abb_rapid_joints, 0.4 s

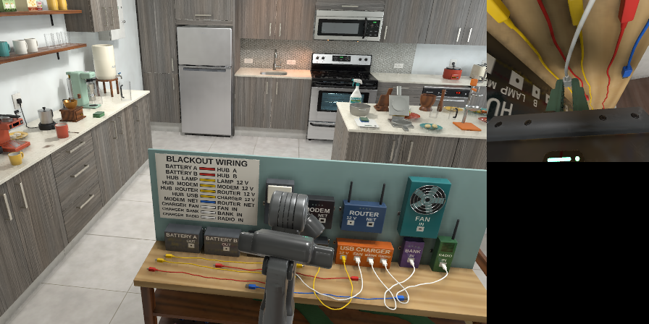R joints 9 24 90 40 69 -103, 500 12 55, 13 58 -80, -98 21 0, 12. Torso joints 313. Base. Camera -682 6 983, 91 10 -40, 12 -99 2
MoveAbsJ [9.3,24.4,89.8,39.8,68.7,-102.9], vmax, fine, tool0;
g_MoveTo 11.9;
Set_torso [313.4];
Set_base [0.0,0.0,0.0];

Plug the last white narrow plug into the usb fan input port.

MoveAbsJ [18.1,19.1,89.6,36.0,69.1,-97.5], vmax, fine, tool0;
g_MoveTo 0.0;
Set_base [0.0,0.2,0.0];
